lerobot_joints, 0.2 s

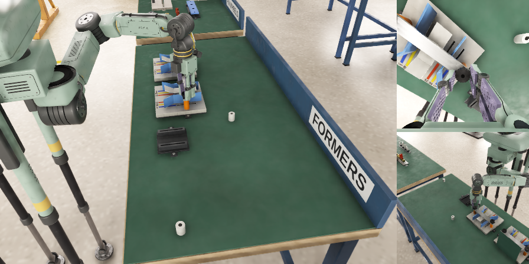R joints -79 106 76 116 -111 -95 107, 619 131 93, 0 1 -100, 56 -83 -1, 29. Torso joints 616. Base. Camera 478 -838 687, 14 77 -63, 98 -21 -4
{"j1.pos": -79.5, "j2.pos": 106.3, "j3.pos": 75.7, "j4.pos": 115.9, "j5.pos": -110.7, "j6.pos": -95.5, "j7.pos": 106.6, "grip.pos": 24, "t1.pos": 616.2, "forward.pos": 0.0, "left.pos": 0.0, "turn_left.pos": 0.0}

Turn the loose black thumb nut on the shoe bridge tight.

{"j1.pos": -79.3, "j2.pos": 105.6, "j3.pos": 75.3, "j4.pos": 115.9, "j5.pos": -110.2, "j6.pos": -96.1, "j7.pos": 110.3, "grip.pos": 20, "t1.pos": 616.2, "forward.pos": 0.0, "left.pos": -0.2, "turn_left.pos": 0.0}
